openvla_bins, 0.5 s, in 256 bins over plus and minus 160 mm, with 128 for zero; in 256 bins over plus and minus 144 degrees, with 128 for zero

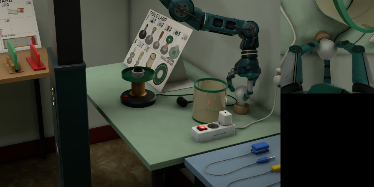R 397 -10 1814, -4 76 64, -14 -64 75, 57, tips 0 -36 153, 32 19 153, -32 19 153. Base. Camera 1605, 0 -92 -40

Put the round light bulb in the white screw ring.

128 131 129 128 128 128 63 128 135 125 120 123 124 138 123 124 128 128 128
